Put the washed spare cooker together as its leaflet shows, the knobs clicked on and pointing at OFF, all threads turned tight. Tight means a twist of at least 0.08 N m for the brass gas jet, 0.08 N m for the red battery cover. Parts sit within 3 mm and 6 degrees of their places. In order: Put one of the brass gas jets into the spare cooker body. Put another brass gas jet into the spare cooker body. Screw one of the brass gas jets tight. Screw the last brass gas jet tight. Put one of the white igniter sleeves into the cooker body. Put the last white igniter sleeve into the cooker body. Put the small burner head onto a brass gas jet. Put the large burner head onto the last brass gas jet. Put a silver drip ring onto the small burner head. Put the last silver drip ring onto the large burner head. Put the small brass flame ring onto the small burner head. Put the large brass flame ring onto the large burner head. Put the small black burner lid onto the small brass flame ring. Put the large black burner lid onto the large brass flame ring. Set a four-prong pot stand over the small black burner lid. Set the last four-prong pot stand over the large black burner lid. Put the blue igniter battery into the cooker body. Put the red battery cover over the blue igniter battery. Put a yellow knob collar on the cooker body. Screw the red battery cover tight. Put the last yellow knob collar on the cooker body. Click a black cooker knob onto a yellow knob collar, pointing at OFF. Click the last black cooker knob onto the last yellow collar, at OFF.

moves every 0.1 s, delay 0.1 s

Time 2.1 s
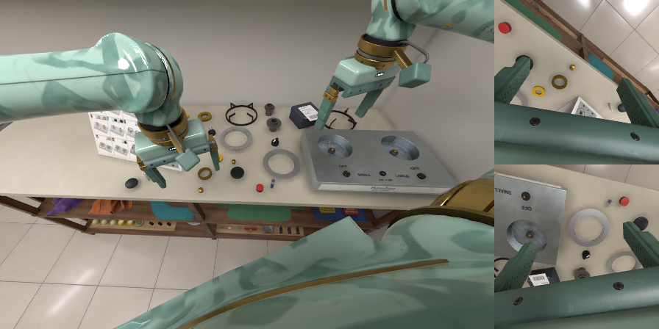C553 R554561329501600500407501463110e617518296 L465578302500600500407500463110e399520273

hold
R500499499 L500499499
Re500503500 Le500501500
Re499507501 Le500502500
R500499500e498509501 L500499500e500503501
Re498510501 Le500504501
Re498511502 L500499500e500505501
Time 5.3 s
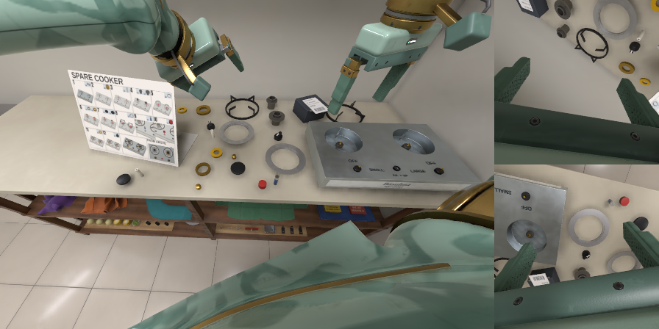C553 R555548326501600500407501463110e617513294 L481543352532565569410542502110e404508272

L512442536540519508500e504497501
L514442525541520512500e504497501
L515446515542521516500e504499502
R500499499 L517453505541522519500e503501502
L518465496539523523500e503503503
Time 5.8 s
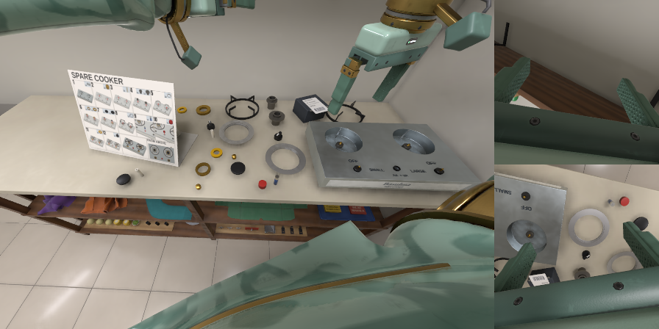C553 R555548326500600500407501463110e617513294 L487514369554516583416505554110e407506272

L517476489538523526500e503501502
L515489485536522528500e503501502
L512502483532522531500e503501501
L508514483528521532500e504500501
L501524484524520533500e505499502
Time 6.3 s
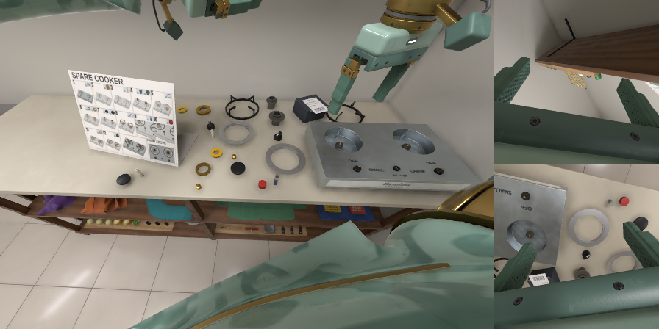C553 R555548326500600500407501463110e617513294 L496504364581502558459431560110e409506273

L494530485521520533500e506498503
L487535488517518532500e505498502
L481536490513516531500e505498502
L476535492510514530500e505498502
L472533494507512528500e504498501
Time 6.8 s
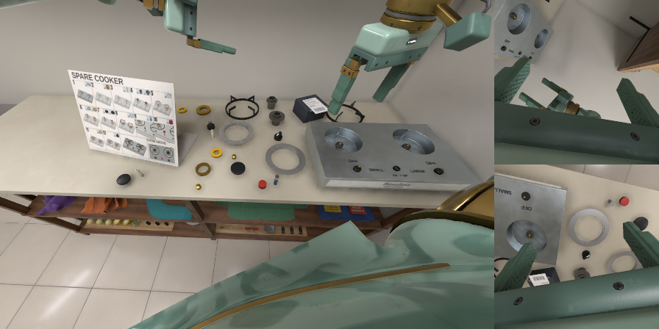C553 R555548326500600500407501463110e617513294 L492520357586537535526409532110e411505274

L470529495504511526500e506497501
L470525495502509523500e505497501
L471520496501507520500e504498501
L473516497500505517500e504498501
L477513497500504515500e503499501
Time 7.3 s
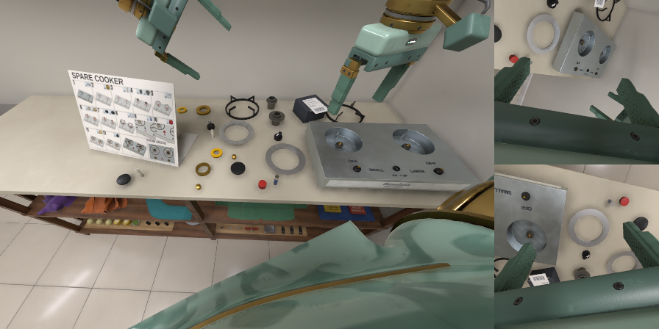C553 R555548326500600500407501463110e617513294 L477535355567570524568429516110e413504275

L481509497499503512500
L486505498499502508500
L492503498500501505500
L497501499500501502500
hold
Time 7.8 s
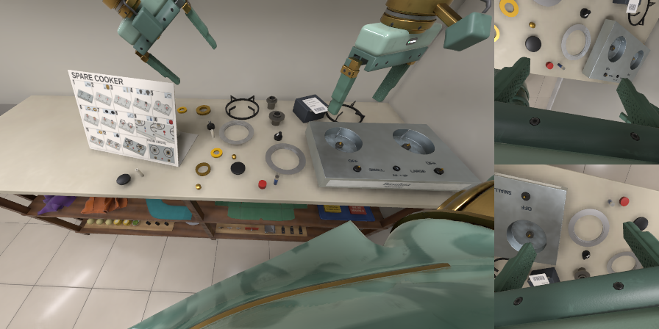C553 R555548326500600500407501463110e617513294 L467540354554581521581443512110e414503274

hold
L500500499
hold
L499500499500500501500
L494502499500500503500
L483506498499502509500e501502501
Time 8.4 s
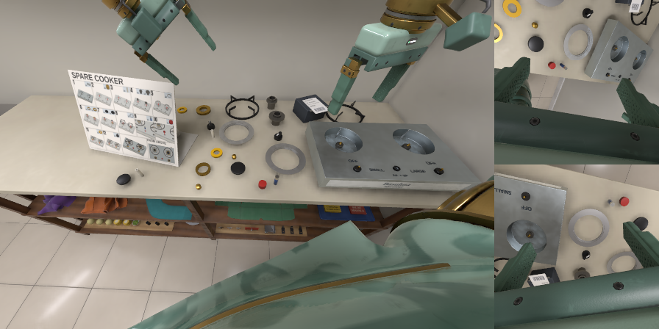C553 R555548326500600500407501463110e617513294 L467540354553582520582444512110e414503275

L467510495497503516500e501503502
L453512492494503522500e504500501
L443509489492502526500e506497501
L442504487491500526500e507497502
L448498486490498522500e507498500
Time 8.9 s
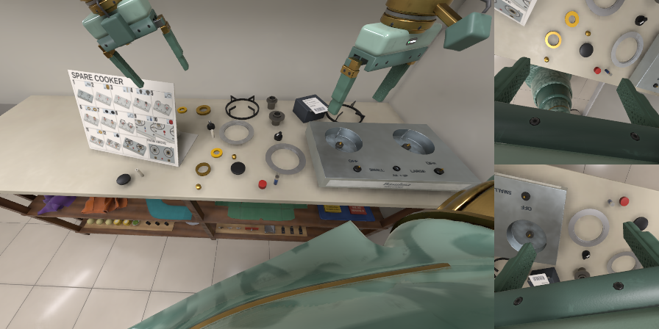C553 R555548326501600500407501463110e617513294 L445545350522597510597477512110e415503275

L459496487491497517500e506499500
L474496490494497512500e504499501
L488497495497498506500
L497498498
hold
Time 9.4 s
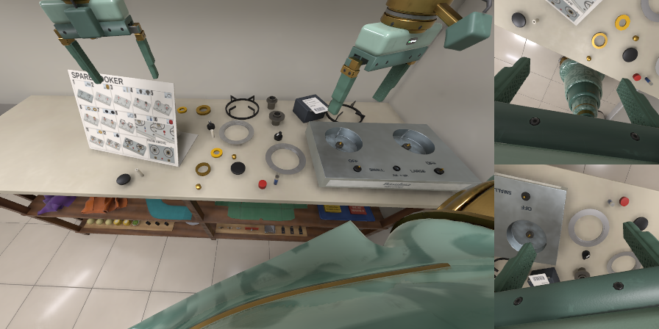C553 R555548326500600500407501463110e617513294 L430544345500600500599500517110e417502275

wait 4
L500499499
hold
hold
hold
R500500500
R498500502501501500500
R496500506503502501500
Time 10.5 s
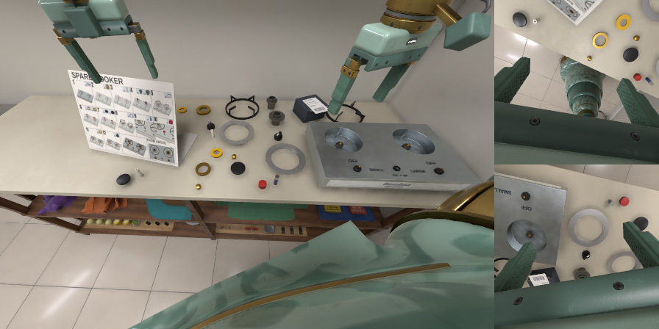C553 R555548326500600500407501463110e617513294 L430544345500600500599500517110e417502275

R493500511505502502500
R490499515507503503500e497495502
R487499520509504504500e497494502
R484498526512504505500e496494503
R482497531514503507500e494496505
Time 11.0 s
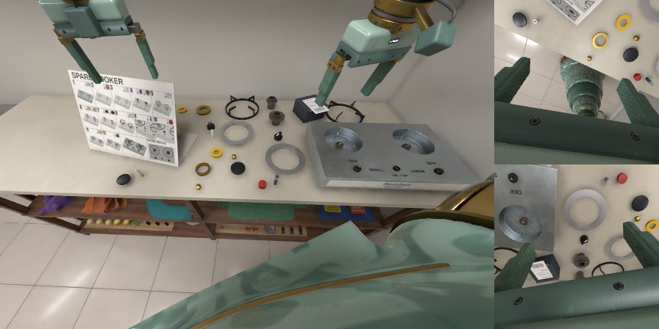C553 R550548334496599512405500469110e615511295 L430544345500600500599500517110e417502275

R479494536517502508500e494495505
R475490540520500509500e493495506
R471486544522498509500e491494508
R467481546525495509500e491496509
R463476546527492510500e490497510
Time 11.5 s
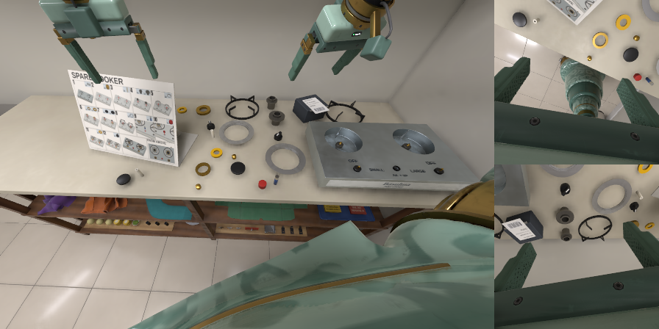C553 R539545353485590540405498470110e611507299 L430544345500600500599500517110e417502275

R459470543529488510500e490497510
R455466537531484509500e489497510
R450462529532481508500e489498510
R447461520532478506500e488499511 L500500499
R445461510532475504500e487500512
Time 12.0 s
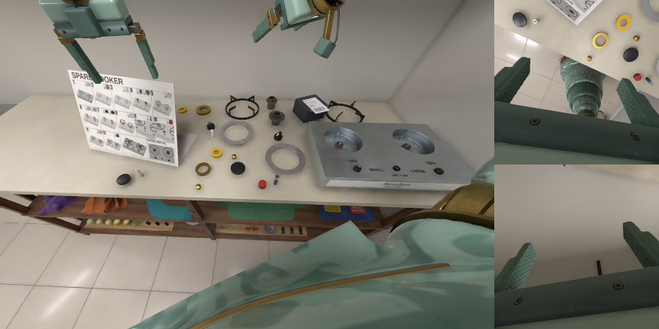C553 R514527375457552574417508445110e604504304 L430544345500600500599500517110e417502275

R446466500531474503500e487501512
R449474493529474501500e486503513
R454483488527476499500e486505513
R458491486525477497500e486506513
R463499484522478495500e486507513
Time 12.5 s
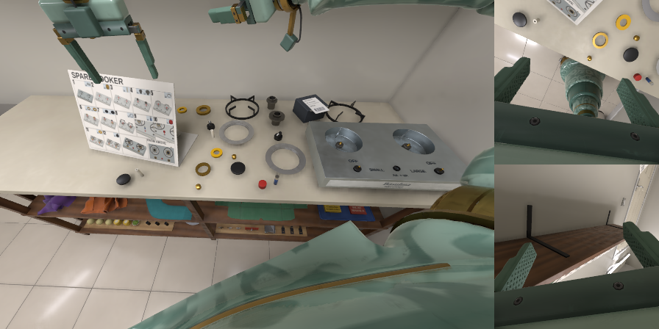C553 R487514374424516564447542427110e596504311 L430544345500600500599500517110e417502275

R466506481519479494500e486508513
R470512479517481494500e486508512
R474516479516482493500
R478519480514483492500
R482520481511485492500
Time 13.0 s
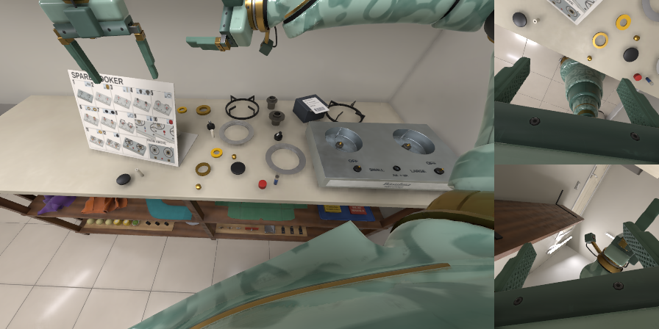C553 R470520365408511537481571432110e588507317 L430544345500600500599500517110e417502275

R486520483509487493500
R489519485508488494500
R492516488507491494500
R495512491505493495500e496503503
R497508494503496497500
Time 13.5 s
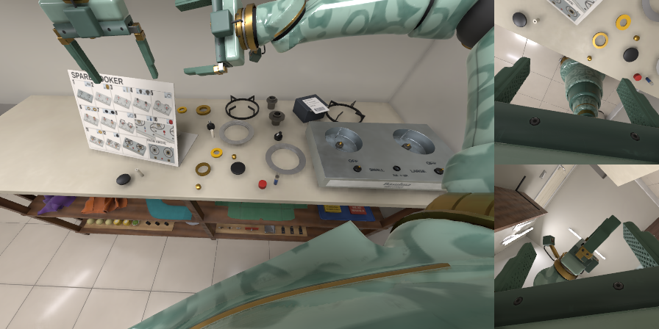C553 R463530357404518519504582442110e583510321 L430544345500600500599500517110e417502275

R499504497501498499500
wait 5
R500499499
hold
hold
hold
R500501498501499499500
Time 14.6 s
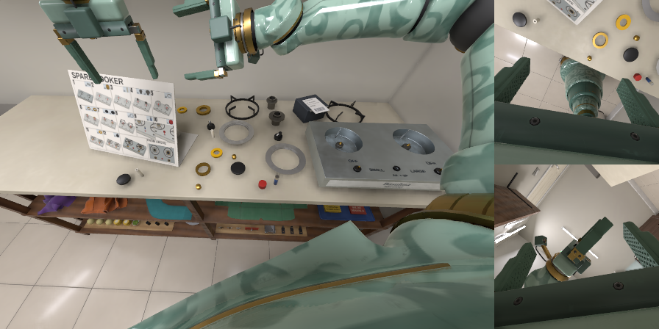C553 R463531356403520517507582444110e583511322 L430544345500600500599500517110e417502275

R499504494502497498500
R496510489504493496500
R494518484506489493500e493504504
R494526479509486490500e491505505
R496535475511483487500e491508506
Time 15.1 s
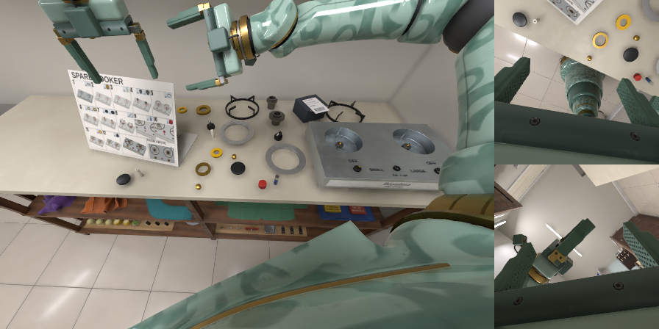C553 R461537351404527506521585451110e581511322 L430544345500600500599500517110e417502275

R499542473512480485500e488509507
R504550473513478482500e485511508
R510556476514477479500e485512508
R515559481515477477500e483512508
R521561486515478475500e482513507 Le500500500
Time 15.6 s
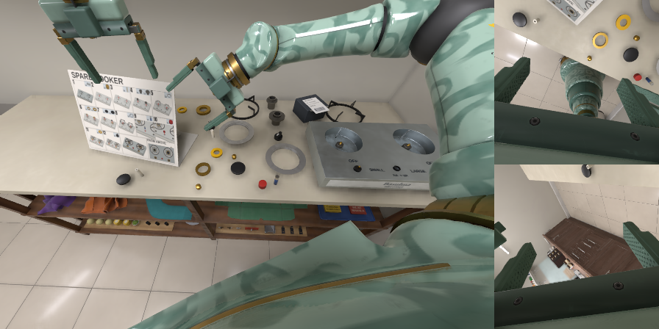C553 R463563338420558482560579487110e575517326 L430544345500600500599500517110e417502275

R526561492515480474500e482516507
R530555500515482474500e483515506
R531549506515484474500e483514505
R530542510515487475500e484514504
R528535512514490477500e484516504
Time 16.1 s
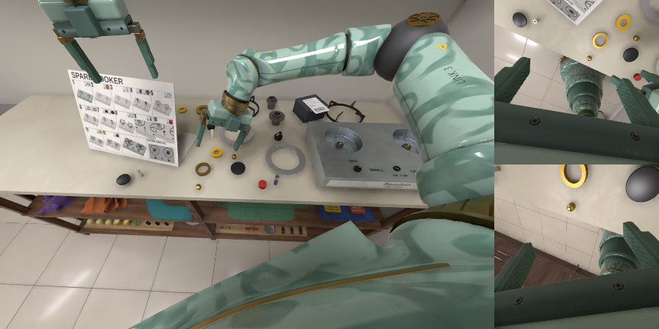C553 R477593337464591481586541530110e566525330 L430544345500600500599500517110e417502275

R525528514512492480500e486514503
R521521513511494483500e487510502
R517514511509496487500e491508501
R512509508507497490500e492508501
R507505506505498494500
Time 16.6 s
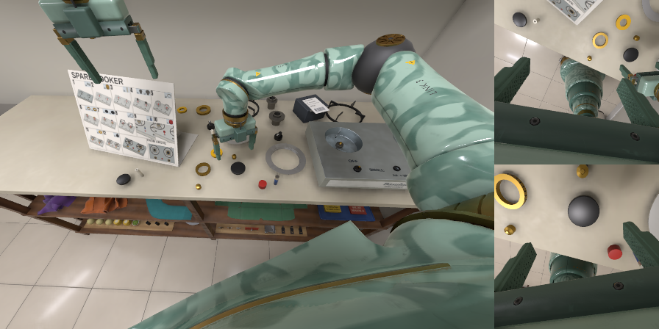C553 R489606343496600497589505545110e560532331 L430544345500600500599500517110e417502275

R503503503502500497500
R501500500
hold
hold
hold
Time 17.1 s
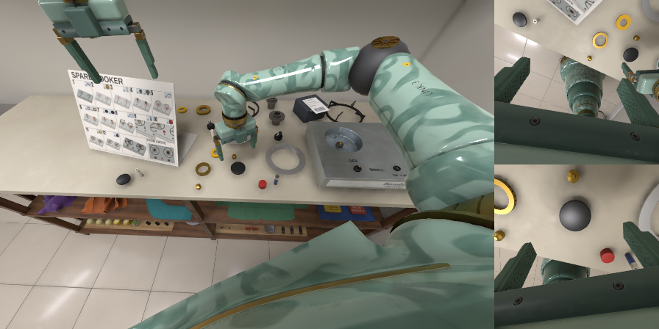C553 R490607344500600500589500545110e559533331 L430544345500600500599500517110e417502275

R500499500 L500499499
hold
Re501503501 L500498499e501503500
Re502505502 Le502505501
R501499500e503506503 Le502507501
R500497500e503506503 Le503507501
Re502508503 Le504508501
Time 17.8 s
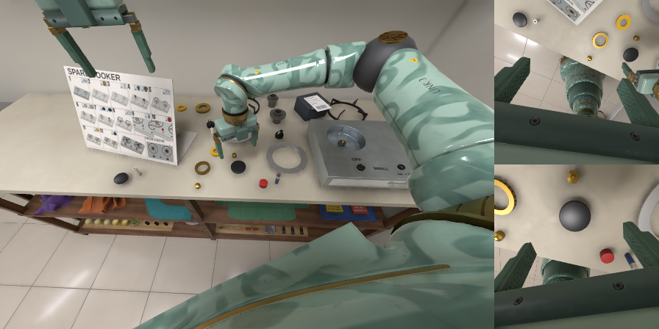C553 R491602343500600500589500545110e560530330 L430539344500600500599500517110e418500274

Re502508504 Le504509502
Re502509504 Le505510502
Re502509504 Le506511502
Re502510504 L501499499e506512503
Re502510504 Le506512503
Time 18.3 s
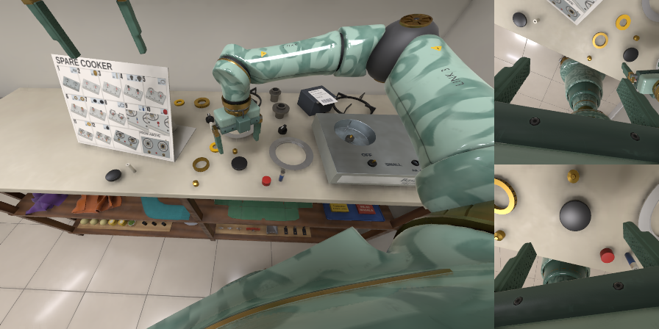C553 R492591339500600500589500545110e563524329 L432529340500600500599500517110e422494271

R501499499e501510504 Le507512503
Re501510504 Le508513504
Re501510504 Le509514505
R500500500e500509504 L500500500e509513505
Re500508503 Le509511504
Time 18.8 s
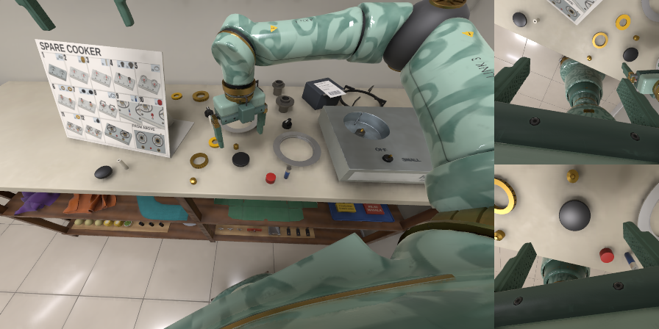C553 R494580335500600500589500545110e566518327 L433517335500600500599500517110e427490269

Re500507503 L500500499e508510504
R500501499e499506503 Le506509504
R500501500e499504502 L500501500e504507503
Re499502501 Le504505502
hold
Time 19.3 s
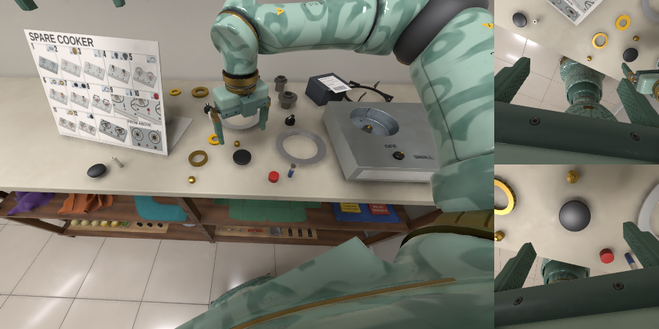C553 R495575332500600500589500545110e567516325 L434512333500600500599500517110e432489268

hold
L500500499
hold
hold
R496506508500499500460
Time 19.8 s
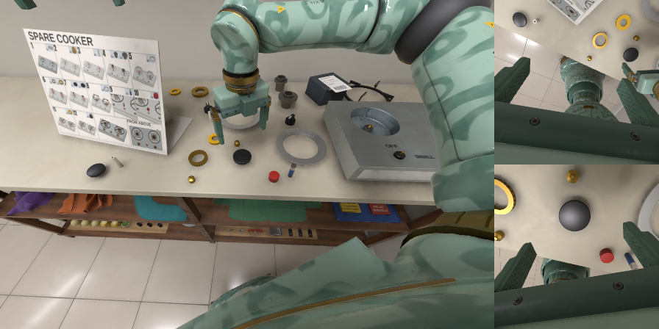C553 R495574332500600500589500545110e567516325 L435512333500600500599500517110e432489268

R492512518501499500460
R488517528501500499460
R486519532500500500466
R488518528500500500500
R492513521
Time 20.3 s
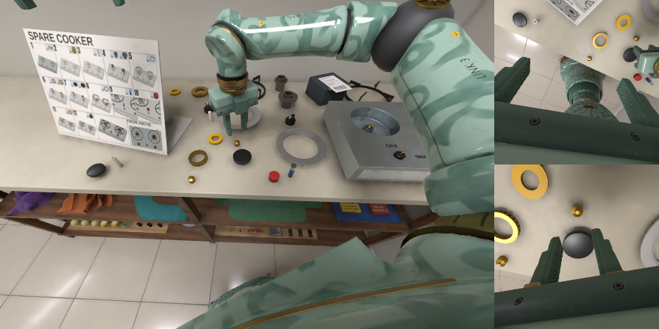C553 R490582345501600499589500546036e561519327 L434512333500600500599500517110e433489268

R496506511
hold
hold
R500500499
hold
hold
